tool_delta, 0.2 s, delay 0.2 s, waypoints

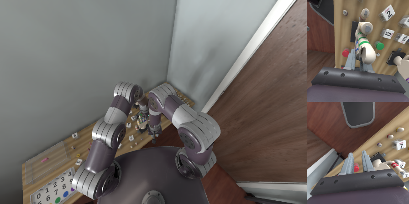R 10 789 282, 0 100 0, -99 0 -13, 26. L -64 773 428, -1 100 1, -62 -1 78, 18. Base. Camera 942, 0 79 61, 100 0 0

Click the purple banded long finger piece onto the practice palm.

R500500500500500500500 L500499504500500501482 B500500500
